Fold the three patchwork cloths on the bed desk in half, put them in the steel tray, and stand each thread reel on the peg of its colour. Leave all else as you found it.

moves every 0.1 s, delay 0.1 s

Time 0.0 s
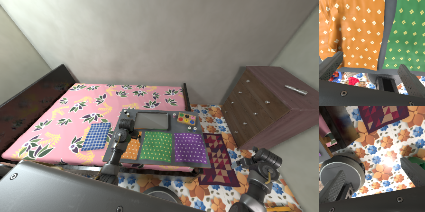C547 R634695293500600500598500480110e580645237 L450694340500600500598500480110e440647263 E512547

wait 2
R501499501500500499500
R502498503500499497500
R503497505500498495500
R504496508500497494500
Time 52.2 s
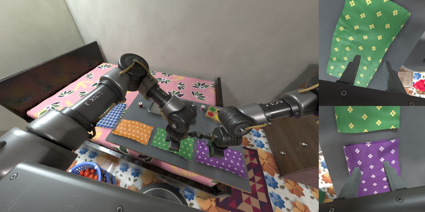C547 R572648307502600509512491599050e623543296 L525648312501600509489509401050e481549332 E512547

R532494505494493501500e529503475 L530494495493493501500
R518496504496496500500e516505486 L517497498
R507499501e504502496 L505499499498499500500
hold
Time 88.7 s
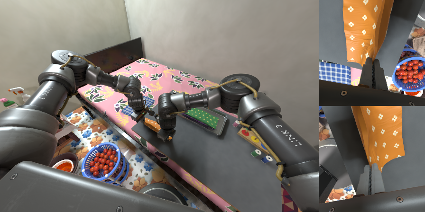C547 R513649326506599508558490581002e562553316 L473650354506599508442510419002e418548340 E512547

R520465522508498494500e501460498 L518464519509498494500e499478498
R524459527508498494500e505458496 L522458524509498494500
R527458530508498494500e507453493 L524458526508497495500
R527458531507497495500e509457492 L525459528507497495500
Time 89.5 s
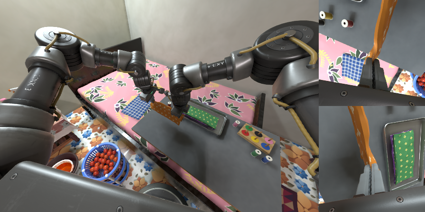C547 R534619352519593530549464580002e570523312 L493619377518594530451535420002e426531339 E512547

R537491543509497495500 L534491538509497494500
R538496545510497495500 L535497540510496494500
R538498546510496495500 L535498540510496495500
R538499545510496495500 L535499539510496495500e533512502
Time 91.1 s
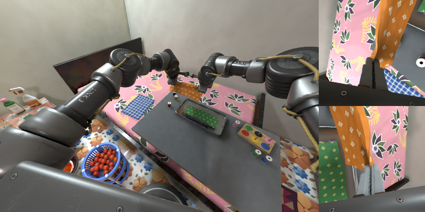C547 R574615400525579556531438572002e586537312 L529615419525579557468562428002e469546337 E512547

hold
hold
hold
B500500493
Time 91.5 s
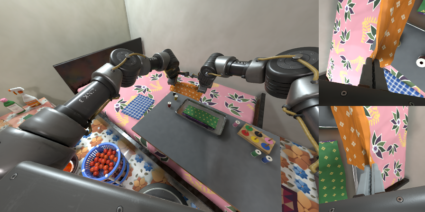C547 R574615400525579556531438572002e586537312 L529615419525579557468562428002e469546337 E512547

B500500478
R502499499 L502500499 B500500459
B500500447
R505500498 L505500499 B500500444
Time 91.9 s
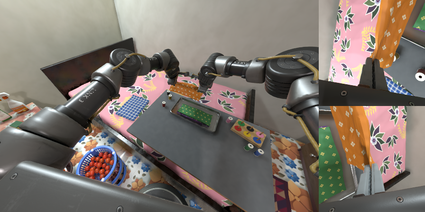C547 R575615399525579556531438572002e587536312 L530615419525579557468562428002e470546337 E512547

B500500450
B500500462
R496499501 L496499500 B500500481
hold
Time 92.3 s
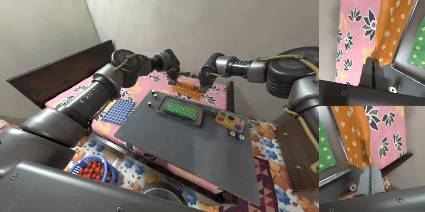C547 R574615400525579556531438572002e587537313 L530615419524579557468562428002e469547337 E512547

R496500501 L496500501500500500500
hold
hold
hold
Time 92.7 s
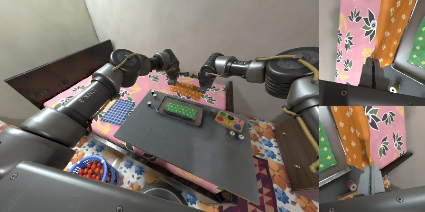C547 R574615400525579556531438572002e587537312 L529615419524579557468562428002e470547337 E512547

hold
hold
hold
hold
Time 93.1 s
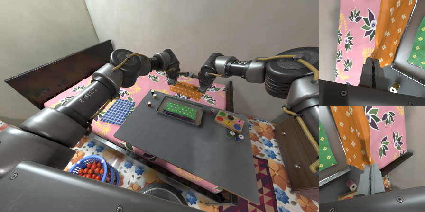C547 R574615400525579556531438572002e587537312 L529615419524579557468562428002e470547337 E512547

hold
hold
hold
R499506500 L499506500
R498514500 L498514499500500500500
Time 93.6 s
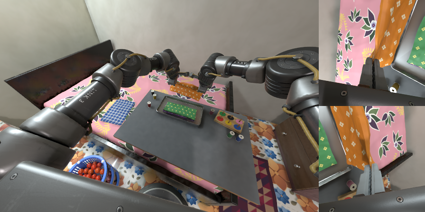C547 R574615400525579556531438572002e587537313 L529615419524579557468562428002e470547337 E512547

R496525498499500501500 L496525498499500500500
R494532495498499501500 L494532495498500501500
R491535487498499501500 L491534487497499501500
R489532479497500502500 L489531478497499501500
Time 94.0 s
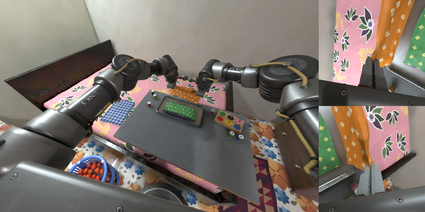C547 R572626398524580555531440574002e586545314 L527627417523580555468560426002e468553338 E512547

R488528472496500502500e505508499 L486528472496500502500
R486526468495500502500 L485526468495501502500
R486526468495500502500 L486526468495500502500
R486528469495500502500 L487528469495500502500e484505503
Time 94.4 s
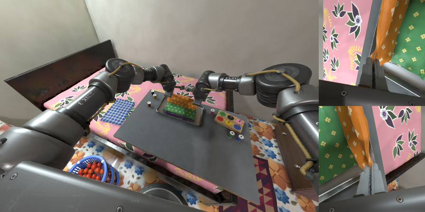C547 R567638387521584550533445577002e588549314 L522638406522584550467555423002e458556341 E512547

R488530472496500502500 L488531472495500502500
R489531474496500502500 L488532474496500502500
R491530478497500502500 L490529478497500502500
R493525483497500501514 L493525483497500501514
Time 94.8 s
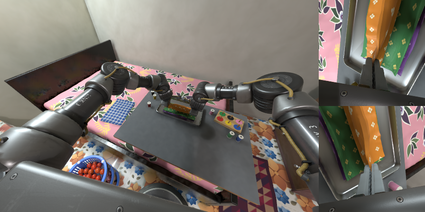C547 R562651375519587545534451580002e589556313 L517652394519587545466549420002e454562341 E512547

R496517489 L495517490
R497510494 L497510494
L499504498
hold
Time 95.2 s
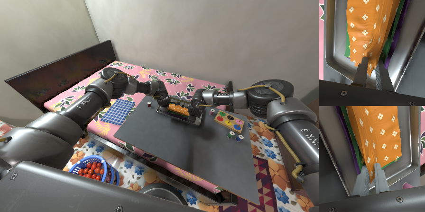C547 R560658371519588543534453581016e588560313 L515658390519588543466547419016e453565341 E512547

hold
hold
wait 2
R500497498 L500499499500500500492
R499493497 L500499499500500500492
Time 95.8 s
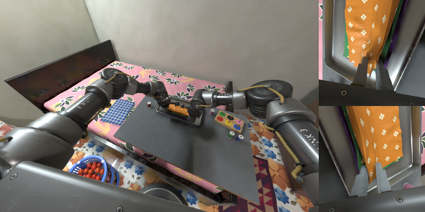C547 R560658371519588543534453581016e589560313 L515658390519588543466547419016e453565341 E512547

R498489495e501488501 L500500500500500500494
R497485494 L500500500
R497481494 L500499499500500500495
R498478495 L499498498
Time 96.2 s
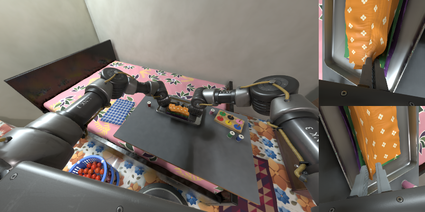C547 R559652369519588544534453581016e589553313 L515657390519588543466547419003e452564341 E512547

R498480495 L498496495502501500500
R498483496 L497492492503501499500
R498490497 L496491489504500498500e490491502
L495492488504500498500
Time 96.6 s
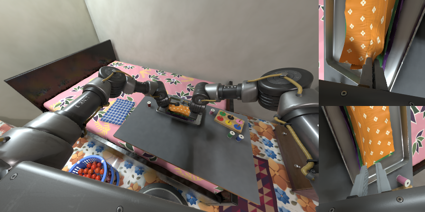C547 R559644367519588544534453581016e590549313 L514655387520587546466550420002e449562342 E512547

R500499500 L495493487505500498500
L494494487505500498500
L495495488504500498500
L496496489503500498500
